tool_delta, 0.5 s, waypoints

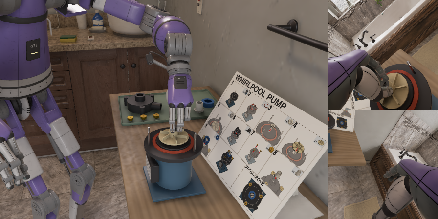R -324 374 479, 0 100 0, 85 0 -53, 96, tips 15 -12 123, 21 106 124, 4 106 125, -13 107 122. L 32 401 694, 0 100 0, -6 0 100, 13, tips 21 -33 124, 23 -63 125, 5 -59 123, -10 -41 60. Base. Camera 596, 0 45 89, 100 -1 0

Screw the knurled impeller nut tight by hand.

R500500500 L502499500500500552487t491485495i499511497m501502499r500499496 B500500500
